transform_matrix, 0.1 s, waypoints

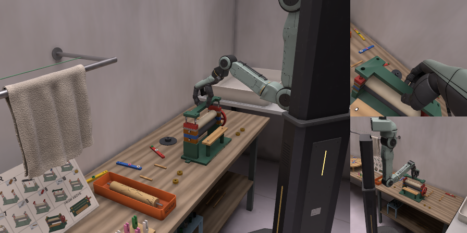R 437 242 262, 2 -1 -100, 75 66 1, 25, tips 20 34 149, 30 78 150, 8 78 150, -14 52 68. Base. Camera -1041 852 866, 88 -27 -39, -31 -95 -3
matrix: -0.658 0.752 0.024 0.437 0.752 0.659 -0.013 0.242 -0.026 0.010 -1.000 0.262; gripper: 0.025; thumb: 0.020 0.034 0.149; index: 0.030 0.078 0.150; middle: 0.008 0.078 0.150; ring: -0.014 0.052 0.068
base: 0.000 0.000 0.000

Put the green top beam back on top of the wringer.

matrix: -0.653 0.757 0.027 0.437 0.757 0.654 -0.011 0.242 -0.026 0.013 -1.000 0.262; gripper: 0.010; thumb: 0.023 0.079 0.128; index: 0.027 0.054 0.141; middle: 0.006 0.055 0.139
